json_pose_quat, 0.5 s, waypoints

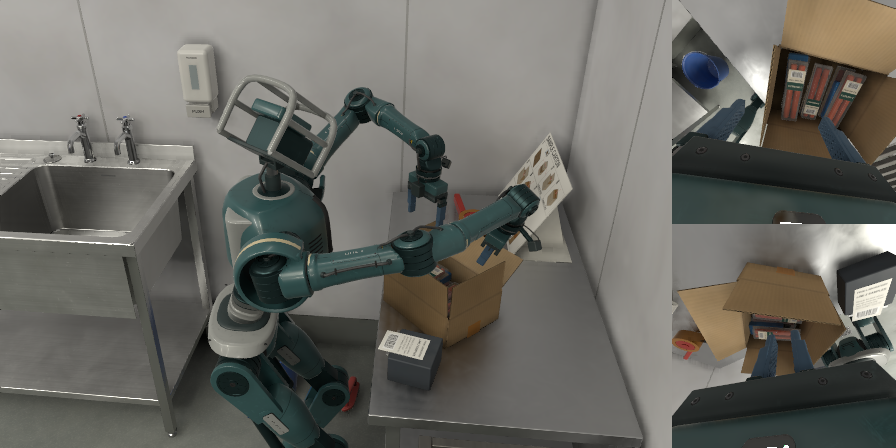R 549 -12 255, -28 27 -92, -50 -86 -10, 20. L 418 187 258, -1 1 -100, 60 -80 -2, 104. Base. Camera 241 -1377 1174, -4 86 -52, 100 3 -2
{"right": {"position": [0.549, -0.012, 0.255], "rotation": [0.096, -0.949, 0.245, 0.174], "gripper": 0.020}, "left": {"position": [0.418, 0.187, 0.258], "rotation": [0.008, -0.949, -0.315, 0.005], "gripper": 0.104}, "base": [0.000, 0.000, 0.000]}

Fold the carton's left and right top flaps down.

{"right": {"position": [0.569, -0.043, 0.254], "rotation": [0.138, -0.855, 0.422, 0.268]}, "left": {"position": [0.418, 0.186, 0.258], "rotation": [0.007, -0.946, -0.323, 0.005]}}
